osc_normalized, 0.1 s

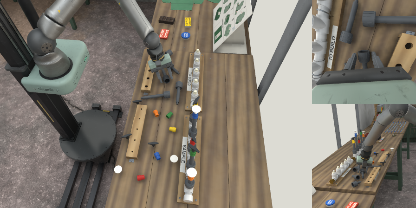R 577 75 23, 31 -19 -93, -90 -37 -22, 46. Camera 700 -746 959, -13 57 -81, 99 15 -5

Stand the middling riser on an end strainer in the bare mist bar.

[0.000, 0.000, 0.000, 0.000, 0.000, 0.000, 0.89]
